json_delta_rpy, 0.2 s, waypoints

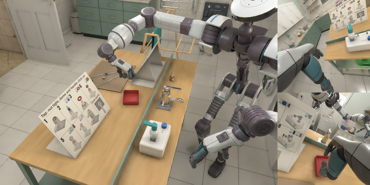R 516 -539 128, -12 9 -99, -31 94 12, 10, tips 24 36 133, 26 79 135, 8 54 92. L 752 229 232, 0 0 -100, -83 56 0, 119, tips 22 14 152, 30 -130 154, 6 -130 154. Base. Camera 1320 396 985, -55 -56 -62, -72 70 0

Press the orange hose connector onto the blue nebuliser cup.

{"right": {"position": {"x": -25.9, "y": -50.9, "z": -11.9}, "rotation": {"roll": -0.8, "pitch": 0.8, "yaw": -7.5}, "grip": 0.08, "thumb": {"thumb_x": 0.1, "thumb_y": 1.0, "thumb_z": 0.0}, "index": {"index_x": 0.1, "index_y": 0.9, "index_z": -0.1}, "middle": {"middle_x": 0.0, "middle_y": 0.0, "middle_z": 0.3}}, "left": {"position": {"x": 0.1, "y": 0.1, "z": -0.2}, "rotation": {"roll": 0.1, "pitch": 0.0, "yaw": 0.0}}, "base": {"forward": 0.1, "left": 0.0, "turn_left": 0.0}}
